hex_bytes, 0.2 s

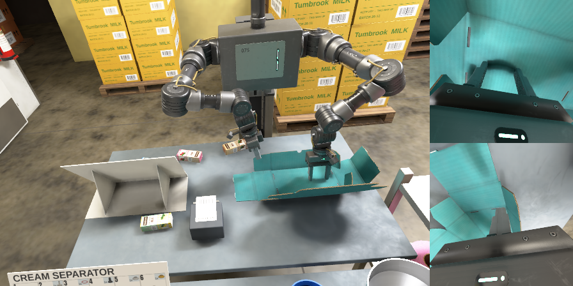R 113 808 877, 26 96 -8, -2 9 100, 0. L 362 889 807, 0 98 -19, -100 0 -3, 58. Base. Camera 1685, -6 63 77, 100 9 0

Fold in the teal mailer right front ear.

87A8FE818800800800FFF7D66FF7F981380E7D675D800800800
